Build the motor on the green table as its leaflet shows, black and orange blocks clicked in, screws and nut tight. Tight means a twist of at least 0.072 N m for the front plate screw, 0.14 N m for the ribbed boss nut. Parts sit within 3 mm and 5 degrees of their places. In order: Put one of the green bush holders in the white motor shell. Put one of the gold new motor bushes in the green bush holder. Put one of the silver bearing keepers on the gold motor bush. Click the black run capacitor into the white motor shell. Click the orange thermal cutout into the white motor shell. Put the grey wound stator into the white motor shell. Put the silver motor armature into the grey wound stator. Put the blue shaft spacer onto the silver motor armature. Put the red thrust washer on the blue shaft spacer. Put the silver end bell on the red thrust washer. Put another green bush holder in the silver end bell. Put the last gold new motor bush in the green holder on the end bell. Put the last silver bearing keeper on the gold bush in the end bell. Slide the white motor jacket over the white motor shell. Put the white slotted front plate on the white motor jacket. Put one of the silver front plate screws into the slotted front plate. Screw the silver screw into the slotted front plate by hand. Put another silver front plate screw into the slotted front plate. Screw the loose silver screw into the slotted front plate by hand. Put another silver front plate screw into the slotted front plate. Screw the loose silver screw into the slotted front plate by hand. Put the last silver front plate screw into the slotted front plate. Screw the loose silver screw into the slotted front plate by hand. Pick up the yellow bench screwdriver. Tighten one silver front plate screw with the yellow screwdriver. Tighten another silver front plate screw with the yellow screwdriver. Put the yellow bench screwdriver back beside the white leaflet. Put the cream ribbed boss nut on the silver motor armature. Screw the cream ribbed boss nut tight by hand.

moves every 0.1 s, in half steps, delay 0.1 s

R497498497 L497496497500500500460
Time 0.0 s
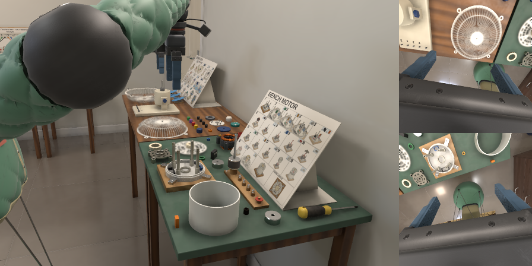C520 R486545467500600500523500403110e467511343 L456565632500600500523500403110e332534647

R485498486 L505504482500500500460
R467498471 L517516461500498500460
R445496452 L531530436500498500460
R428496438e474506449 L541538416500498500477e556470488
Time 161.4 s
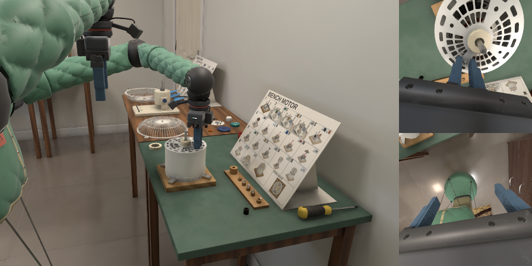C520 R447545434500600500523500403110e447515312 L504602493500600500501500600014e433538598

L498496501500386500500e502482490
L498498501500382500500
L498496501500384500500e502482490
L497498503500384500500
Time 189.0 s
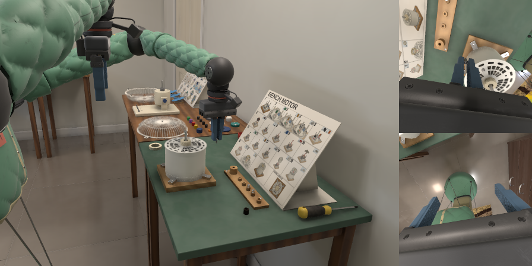C520 R447545434500600500523500403110e447515312 L517593492501600499410500456008e434523590

L448458519501462502500
L448460516500462500500
L448462519500462500500
L443466520498462501500e470478523
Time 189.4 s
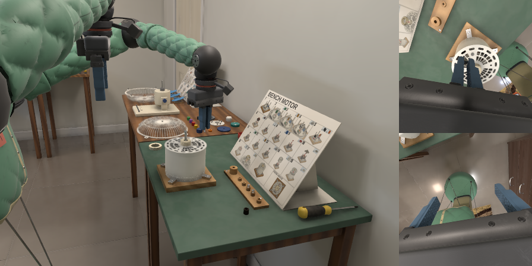C520 R447545434500600500523500403110e447515312 L506585496501600500426501433008e426516595

L442476522498462501500e469480525
L439486521500462500500e469482525
L438500520500462500500e471490525
L443514520500462500500e476498524
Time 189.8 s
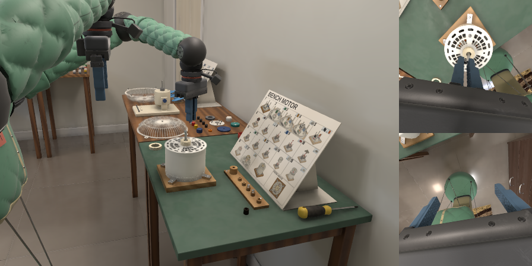C520 R447545434500600500523500403110e447515312 L494581500501600500447500415008e418511602

L453532517498462501500e485508519
L462544514498462501500e492512515
L470548511500466500500
L475542508500470500500
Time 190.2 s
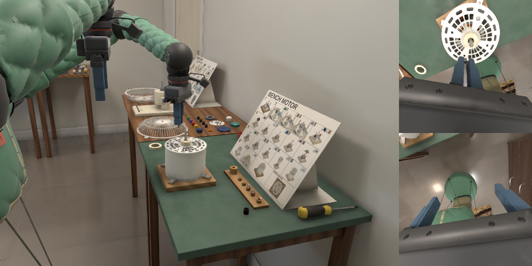C520 R447545434500600500523500403110e447515312 L486589503500600500471500404008e414512606

L484528506500480500500
L490516504500488500500
hold
L496500501
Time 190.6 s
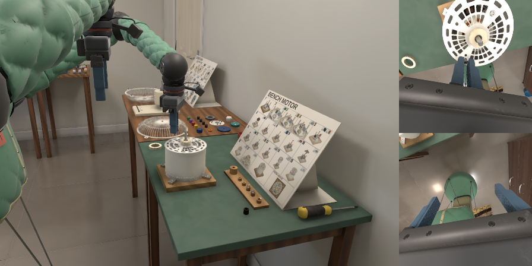C520 R447545434500600500523500403110e447515312 L483594504500600500484500401008e414513607

hold
hold
L498514501
L498530501
L498532501e514516495
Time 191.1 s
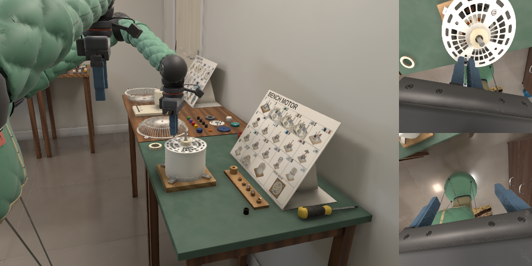C520 R447545434500600500523500403110e447515312 L483598504500600500484500401008e415515607

L498522501
L497514500
L496512501
hold
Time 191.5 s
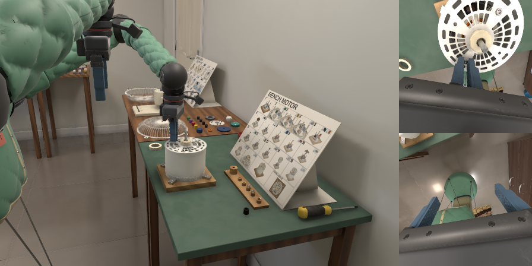C520 R447545434500600500523500403110e447515312 L483602504500600500484500401008e416515606

hold
L498502501500542500500
L498502501500584500500e512534508
L498502501500606500500
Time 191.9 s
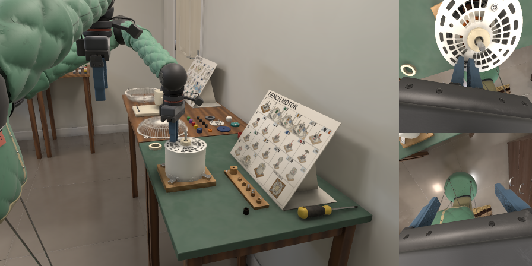C520 R447545434500600500523500403110e447515312 L483602504500600500457500410008e416518608

L498502501500608500500e512534505
L498502501500610500500
L498502501500608500500e511534506
L497502500500606500500
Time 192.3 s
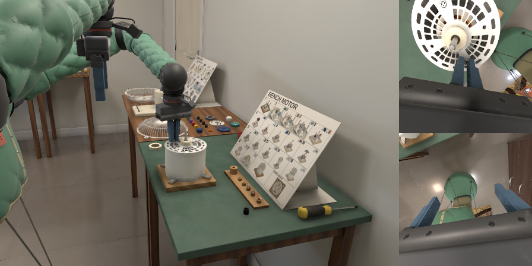C520 R447545434500600500523500403110e447515312 L483602504500600500407500464008e417524609

L497502500500610500500e511536506
L497502500500610500500e511534504
L497502500500608500500
L497502500498610501500e510532505
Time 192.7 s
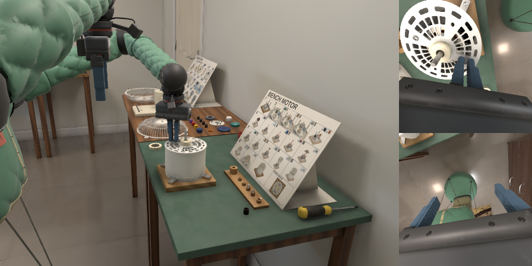C520 R447545434500600500523500403110e447515312 L483602504500600501408500540008e419529611

L496502501498608501500
L497502503499608498500e507532505
L497502503499608498500
L497502500500610500500e510526499
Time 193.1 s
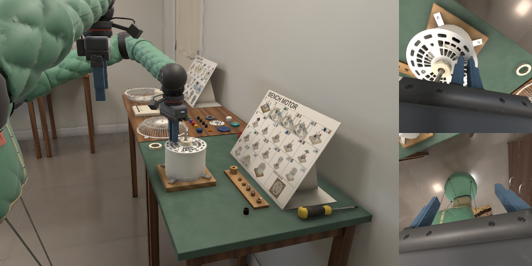C520 R447545434500600500523500403110e447515312 L483602504501600500462500592008e419534612

L497502500500608500500
L497502500500610500500e508526501
L497502503500610500500
L497502503500608500500e507528502
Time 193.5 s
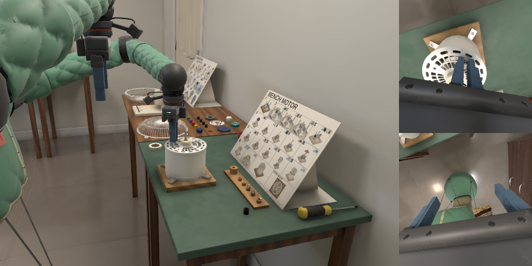C520 R447545434500600500523500403110e447515312 L483602504501600500536500593008e420538613

L497502503500602500500
L497502503500568500500
hold
hold
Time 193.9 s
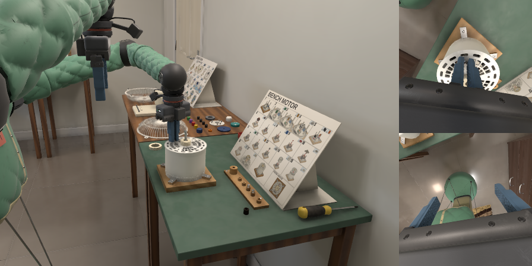C520 R447545434500600500523500403110e447515312 L483602504501600500575500566008e420541613

hold
L497502503501502502510
L497502503501502502506
L498500501500500500500
L498496501
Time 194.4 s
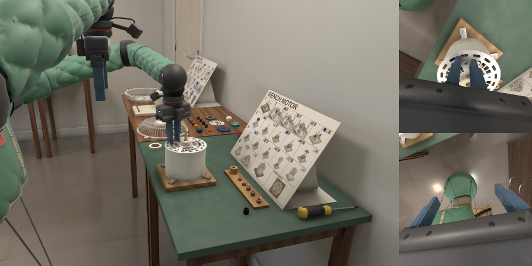C520 R447545434500600500523500403110e447515312 L483602504500600500576500565018e420541613

hold
hold
L497496500500476500500e503498497
L497498500500432500500e502488496
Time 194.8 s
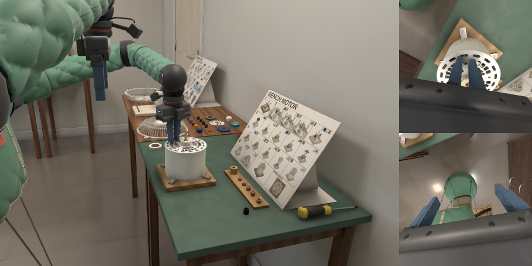C520 R447545434500600500523500403110e447515312 L483602504500600500575500566014e420541613

L498498501500398500500
L497498503498386501500e502486493
L497498503500384500500
L498496501500386500500e502482493
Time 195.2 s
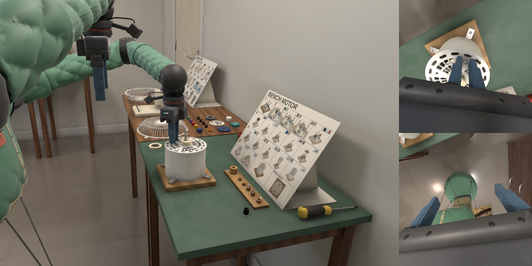C520 R447545434500600500523500403110e447515312 L483602504500600500514500599014e419537612

L497498500500384500500
L497496500499384498500e502482490
L496498501500384500500
L498496501500386500500e502480490
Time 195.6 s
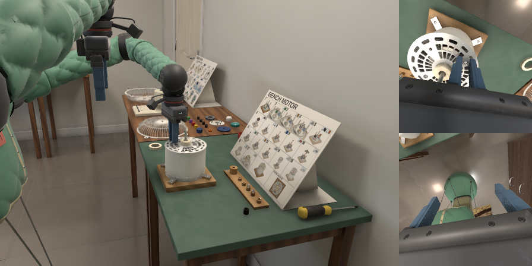C520 R447545434500600500523500403110e447515312 L483602504500600500437500577014e419532612

L498498501500384500500
L498496501500384500500e502478490
L497498503500384500500
L498496501500386500500e501476489
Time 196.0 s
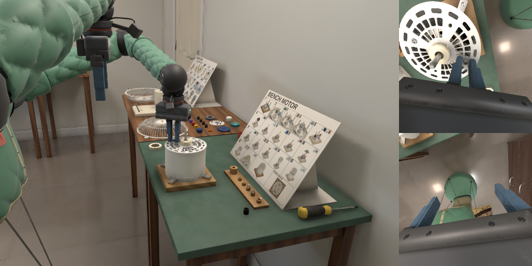C520 R447545434500600500523500403110e447515312 L483602504500600500400500506014e418527610

L496498501500386500500
L497496500500384500500e501474486
L498496501500384500500
L498498501500384500500e501472486
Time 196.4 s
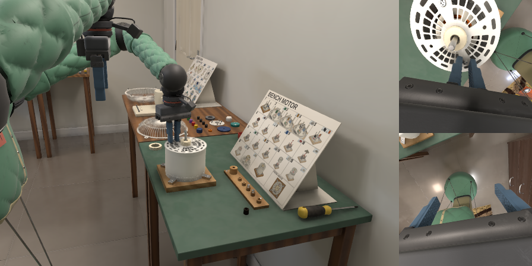C520 R447545434500600500523500403110e447515312 L483602504500600500427500431014e417521608

L497498503500384500500
L497496503500386500500e500470484
L498496501499384498500
L497496500499384498500e500470482
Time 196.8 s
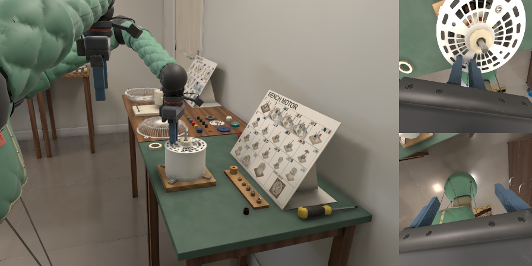C520 R447545434500600500523500403110e447515312 L483602504500600500501500400014e416513606

L496498501500386500500
L497496503500384500500e502468477
L498498501500384500500
L498496501500386500500e500466476
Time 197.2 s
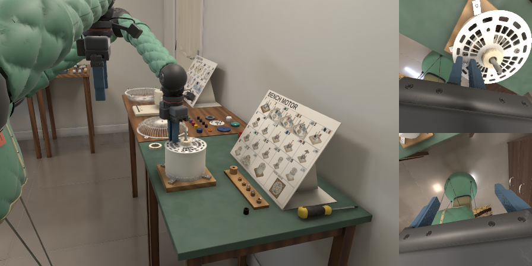C520 R447545434500600500523500403110e447515312 L483602504500600500575500433014e414506602

L498498501499386498500e499464472
L498494501499388498500
L496496501500410500500e502472475
L497496503500454500500
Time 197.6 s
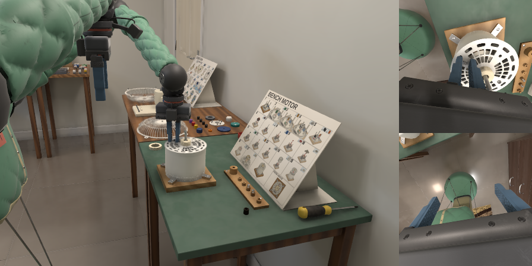C520 R447545434500600500523500403110e447515312 L483602504500600500600500508014e412497597

L498498501
hold
L497498500500500500486
hold
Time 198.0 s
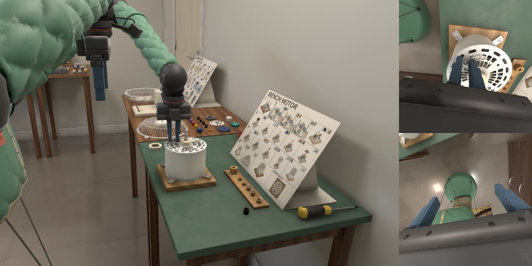C520 R447545434500600500523500403110e447515312 L483602504500600500598500519014e412497596

hold
hold
L497496503500526500500
L496498501500570500500e514536517
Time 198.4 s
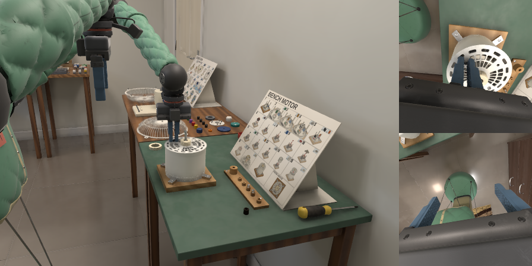C520 R447545434500600500523500403110e447515312 L483602504500600500598500519008e412497597

L496498501500604500500
L497498500498616501500e517554528
L497498500498616501500
L497498500498616501500e516550521
